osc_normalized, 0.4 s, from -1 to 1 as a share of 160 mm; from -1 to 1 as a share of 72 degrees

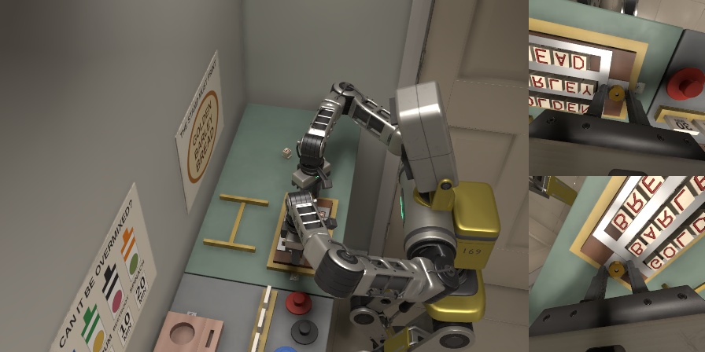R 355 -145 45, 0 0 -100, 70 72 0, 35. L 379 71 45, 0 0 -100, 15 99 0, 34. Base. Camera 345 1084 1382, 8 -70 -71, -99 -10 -2

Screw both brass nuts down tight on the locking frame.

[0.000, 0.000, 0.000, 0.000, 0.001, 0.627, 1.00, -0.001, 0.000, -0.004, -0.002, 0.000, 0.624, 0.99, 0.000, 0.000, 0.000]
